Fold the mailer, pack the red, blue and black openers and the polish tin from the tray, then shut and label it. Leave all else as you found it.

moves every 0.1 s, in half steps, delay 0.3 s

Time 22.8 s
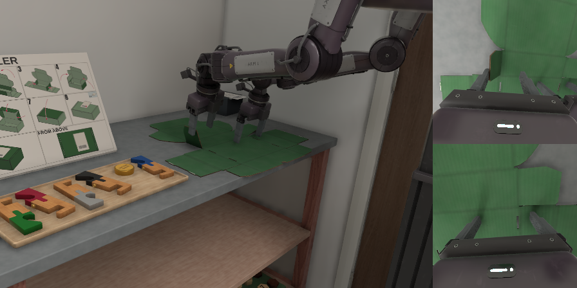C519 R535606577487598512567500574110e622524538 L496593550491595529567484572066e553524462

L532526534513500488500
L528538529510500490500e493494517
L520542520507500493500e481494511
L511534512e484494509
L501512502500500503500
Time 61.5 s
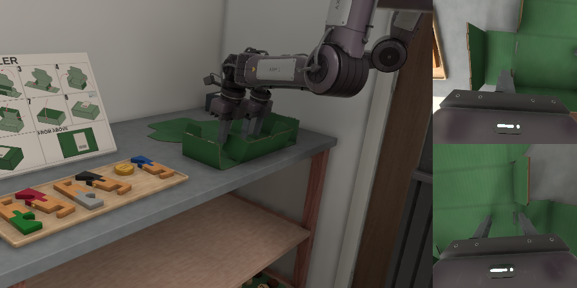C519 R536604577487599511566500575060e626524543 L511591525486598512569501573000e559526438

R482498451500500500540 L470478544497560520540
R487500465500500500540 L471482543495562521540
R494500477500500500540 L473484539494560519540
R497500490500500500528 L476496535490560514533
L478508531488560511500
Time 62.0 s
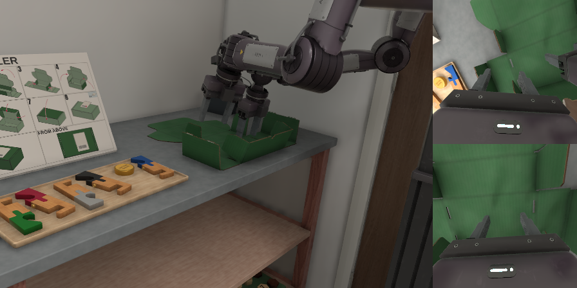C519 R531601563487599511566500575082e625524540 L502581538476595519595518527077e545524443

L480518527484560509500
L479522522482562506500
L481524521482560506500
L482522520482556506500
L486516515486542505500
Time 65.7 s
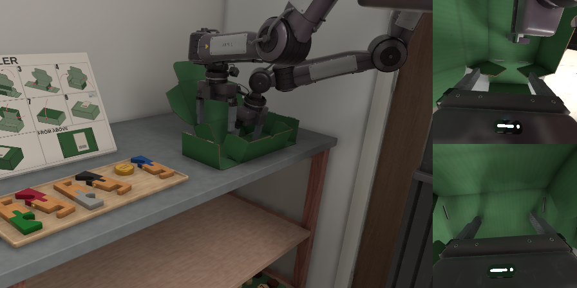C519 R531606561487599511566500575110e622524539 L507586536505600496574493433110e538518469

L509510489496500498480e512504496
L504514492e505504494
L504516495499500498460
L502520496500500500500
R503526498 L500520497502500503460
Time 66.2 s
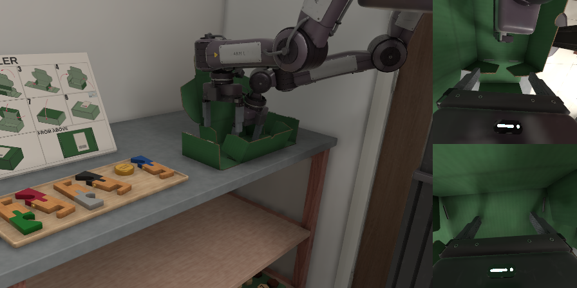C519 R531606561487599511566500575110e622524540 L512586532509599492574489434110e546520469

L500518497505500507466
L502518496506500508472
L505516497507500507500
L505514497507500507500
L507518495
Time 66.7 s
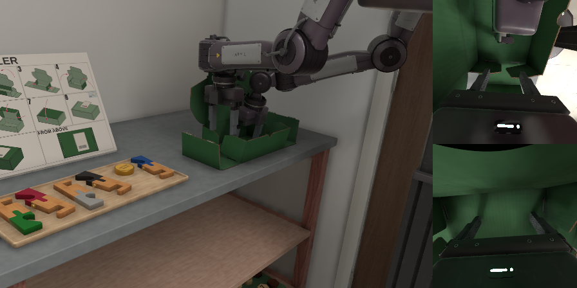C519 R531606561487599511566500575110e622524540 L512589533503600496574495433052e544522462

L505520494
L507520493
hold
hold
R502496499
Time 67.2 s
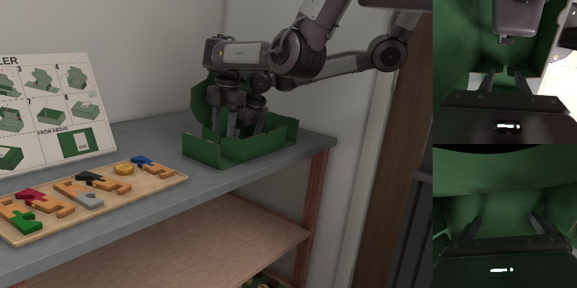C519 R531606561487599511566500575110e622524540 L512590533499600501574501433045e543522458

R503464500
R505424504503500505500
R516404508506500508500
R533408518508502511500
R550422533512502514500
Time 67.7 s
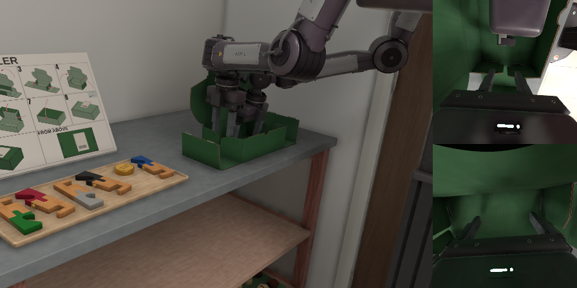C519 R531601561487598512566500575110e624525540 L512590533499600501574501433044e543522458

R565446550508500511500
R573468561
R573486568497500500500
R566496566492500496500
R549502548492500496500
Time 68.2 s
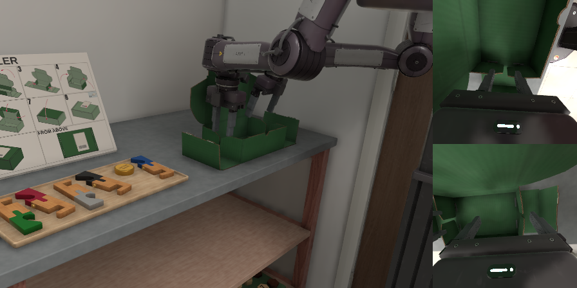C519 R543581570477596518567502574110e642526541 L512590533498600501574502433045e543522458

R531506530495500496500
R515530514491500491500
R502556503485500486500
R494578495483500483500 L507520493
R491586491483500483500
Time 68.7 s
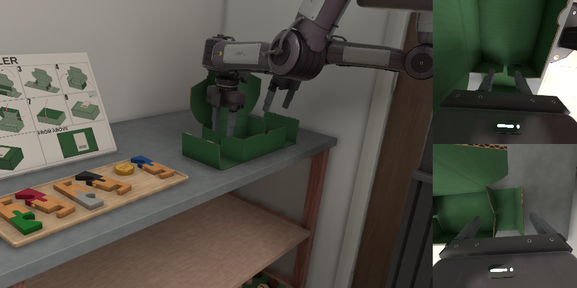C519 R557583584481598511567504574110e643526529 L512590533498600501574502433045e543522458

R493580490487498485500
R493566490489498488500
R494542492
R495520493
R495508493
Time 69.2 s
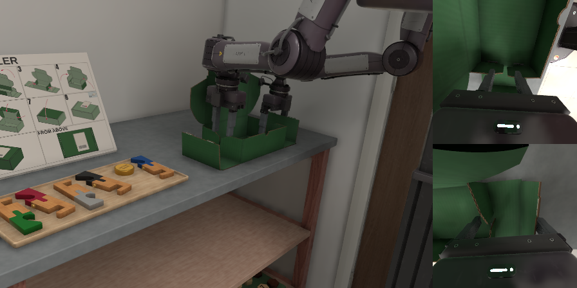C519 R555602582495600498566505575110e632526535 L512590533498600501574502433044e543522458

R493500490
R492490489
R495476493
R495464493
R491458491502500503500
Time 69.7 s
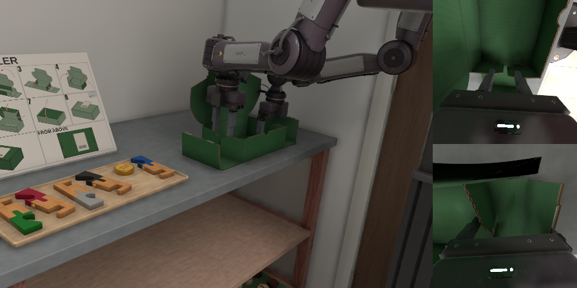C519 R554606580496600496567505574110e629526537 L512590533498600501574502433044e543522458

R485456486507500507500
R482456481509500509500
R482462481507500510500
R487474485506500508500
R499490498
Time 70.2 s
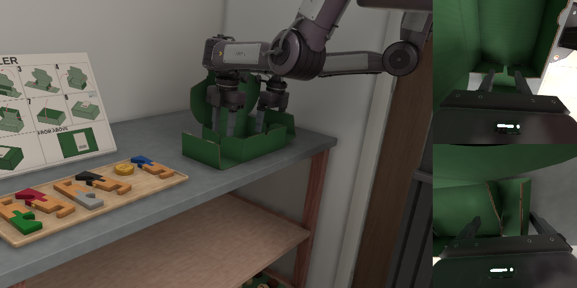C519 R551595577492600500567505574110e633526533 L512590533498600500574501433045e543522458

R515508514499500498490
R523528525495500496500
R524544527492500496500
R518544519492500496500
R511534512496500498492
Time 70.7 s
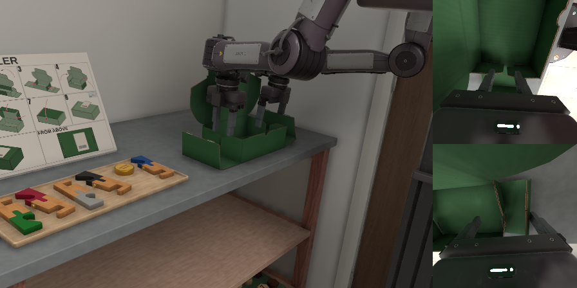C519 R552593578490599502567505574109e635526532 L512590533499600501574501433044e543522458

R502518503
R495502493502500503500
R491486491504500509500
R493478490506502515500
R492472489507502524500e535500473
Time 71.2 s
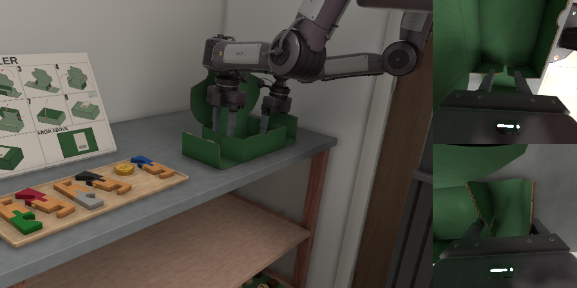C519 R555602582492600498567507574092e632526534 L512590533499600501574502433044e543522458

R491470487508504529500
R490470485506504530500
R488472484505504531500
R487472482502506533500
R483474480499506533500
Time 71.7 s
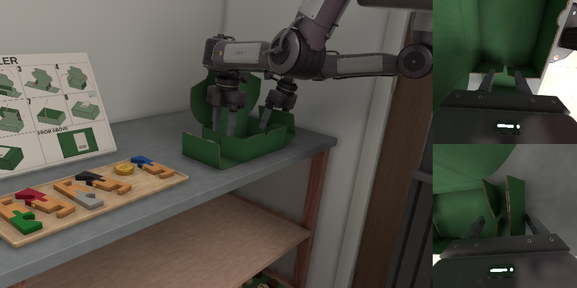C519 R553595579470595506566516573092e642526526 L512590533499600500574501433045e543522458

R482474478494506533500
R480474475490506531500
R477476472487504526500
R475478469486502522500e490498483
R476488470487500516500e499502498
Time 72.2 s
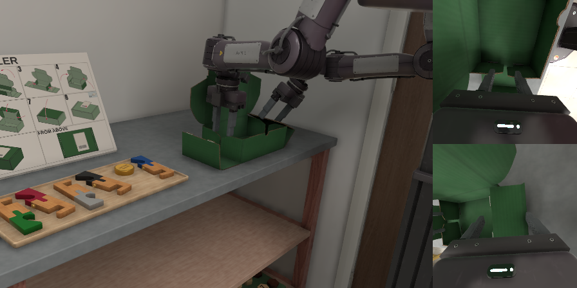C519 R551588577446584508563534570092e645525515 L512590533498600501574502433045e543522458

R480498475490500510482e501502504
R484504482
hold
hold
hold
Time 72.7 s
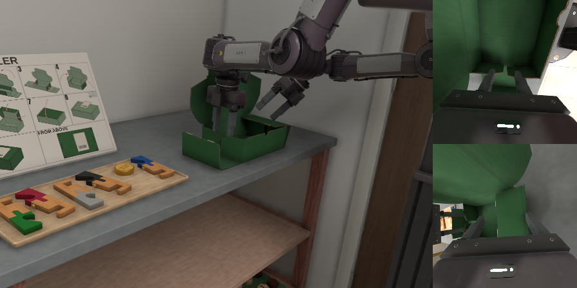C519 R546582571435576504559547566092e644524511 L512590533499600501574502433045e543522458

hold
hold
hold
hold
hold
R506500505500498497518
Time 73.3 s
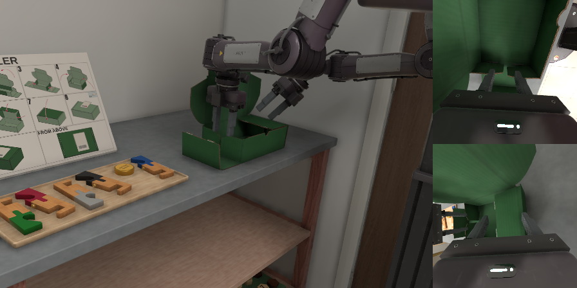C519 R546582571435576503559548565074e644524511 L512590533499600501574502433044e543522458

R514496517501496492500
R521506527506496484500
R525522529511494475500
R523532525510492469500
R519534523506494467500
R517536520502494464500
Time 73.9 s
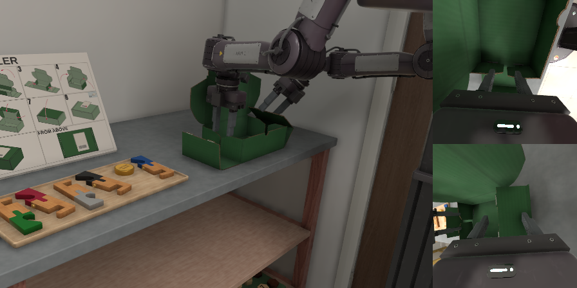C519 R549583575442582504561540568081e644525514 L512590533499600501574502433044e543522458

R517538517500494466500
R516532516500496473500
R514524512500498480500
R506512505
R501504502500500497500
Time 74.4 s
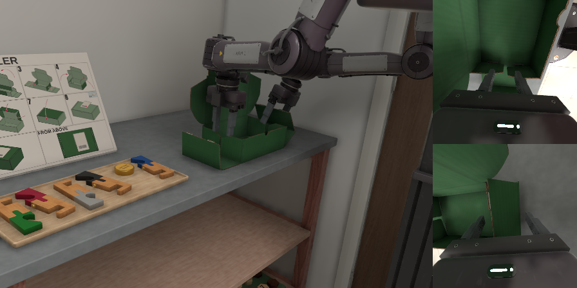C519 R555594582472596504566516574092e642526529 L512590533499600501574501433044e543522458

hold
hold
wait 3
R498500497
hold
hold
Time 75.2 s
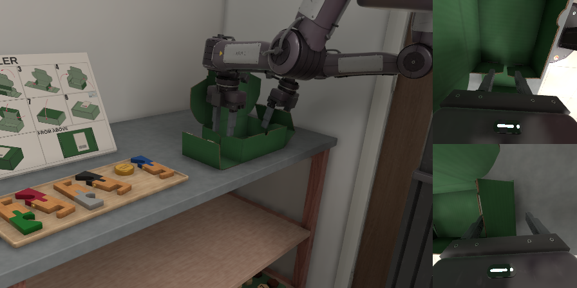C519 R556596583476597504566513574092e641526531 L512590533499600501574502433044e543522458

hold
R490498490502500506500
R483498480501502512500
R483494476501502519500
R481484477503504525500
R486480480501506529500
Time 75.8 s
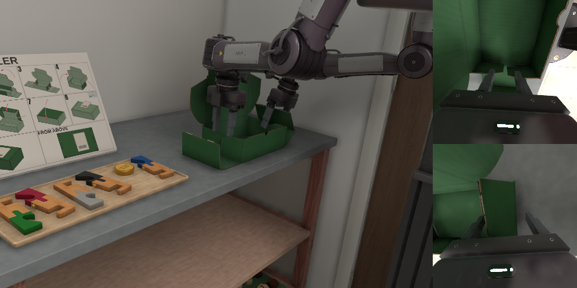C519 R554596582474597505566514574092e642526531 L512590533499600501574502433044e543522458

R488476484499506530500
R488474484496506530500
R486472483494506529500
R483472480490504527500
R481476477488502521500
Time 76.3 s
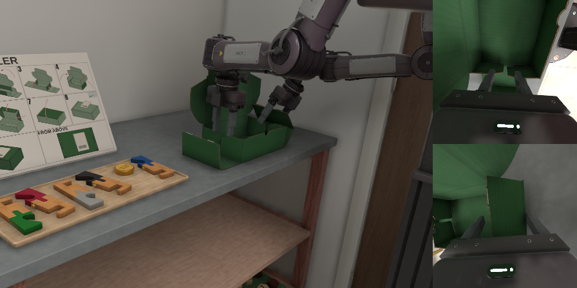C519 R550591576453588507564528571092e648526523 L512590533499600501574502433044e543522458

R482482478490502514500
R486490483
R491496491497500502500
hold
hold
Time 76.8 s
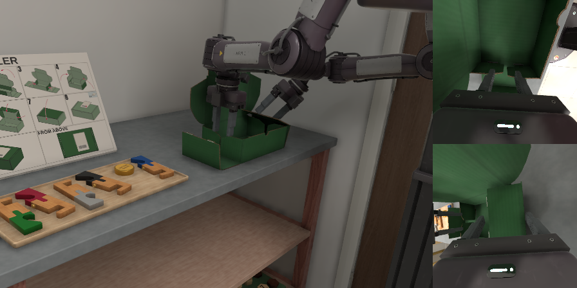C519 R546585571435576503559548565092e647524514 L512590533499600501574502433044e543522458

R499500498500500500482
hold
hold
hold
hold
hold
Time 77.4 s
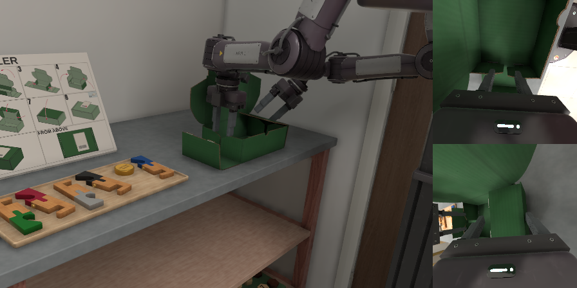C519 R545584570435576502558549565092e646524514 L512590533499600501574502433044e543522458

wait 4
R501508504507498493492
R500520507511496485484
R500526507512496479500
R497530507511496477479
R493532507513496474500
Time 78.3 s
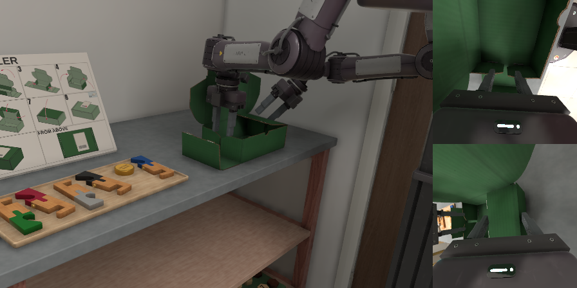C519 R545586571438578504560544567074e647525516 L512590533498600501574502433044e543522458

R490536507514496471497
R490536507512496469500
R490538507512498472497
R490538510510498476500
R490540510508498480494
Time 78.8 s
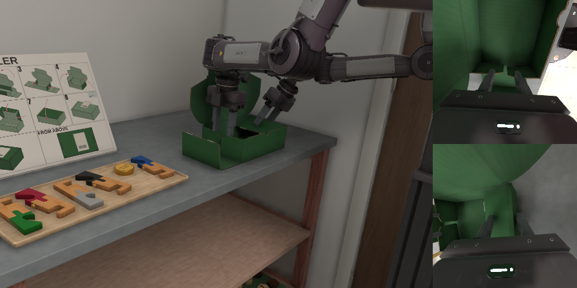C519 R544594573459590511565520573050e644526528 L512590533499600501574502433044e543522458

R491534511507500485500
R493528507503500490494
R497516507
R498508504500500500464
R501504504
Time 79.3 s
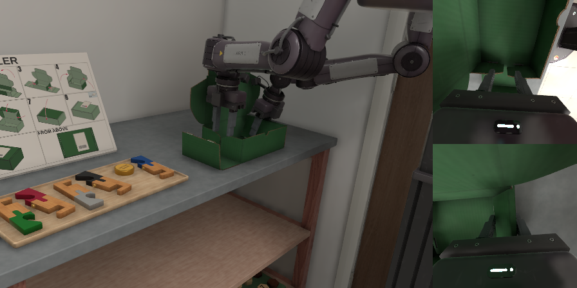C519 R542603576476595519566502575042e637526538 L512590533499600501574502433044e543522458

R501502502
R499504498500498500500
R497502495498498501500
R499502498497500502500
R500502500496500505500
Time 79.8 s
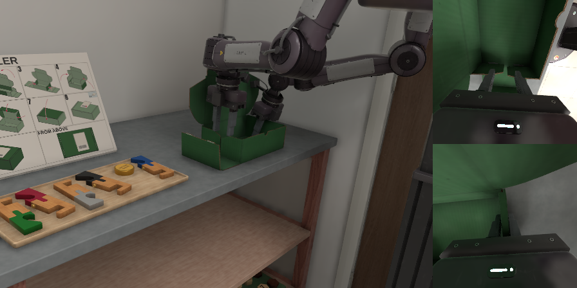C519 R543605579478596519567501575009e636526539 L512590534498600500574502433045e543522458

R500500500
R501500502498500501500
hold
R501500502500500500500
hold
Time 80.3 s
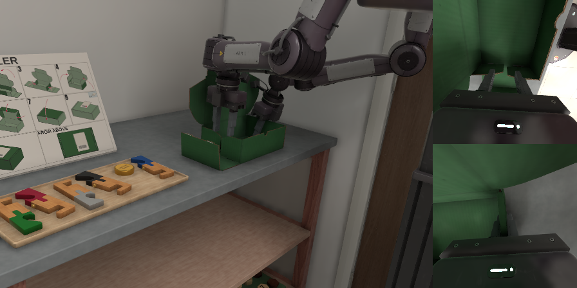C519 R543605579478596519566501575009e636526539 L512590534499600501574502433045e543522458

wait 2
R502498503513500511508
R502498503526500519500
R502502503533498526500
R506510501532498524500
R509520499521500512508
R508532497
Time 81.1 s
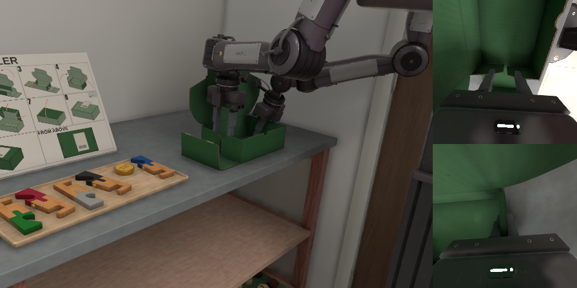C519 R543604579471592527566499575010e643525541 L512590534499600501574502433044e543522458

R508534497
R508536497510500503512
R508538497
R508542497
hold
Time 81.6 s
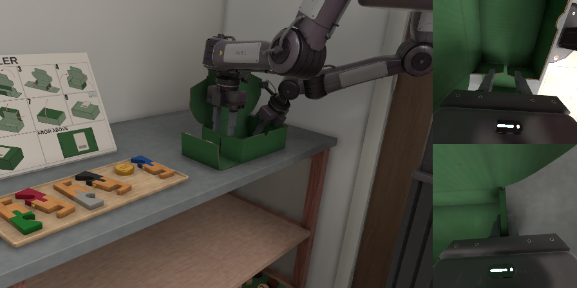C519 R543604580464587535566497575010e644525542 L512590534499600501574502433044e542522458

hold
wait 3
R507538495506500505500
R505520494498500504500
R503502493491500501500
R501498494495500503500
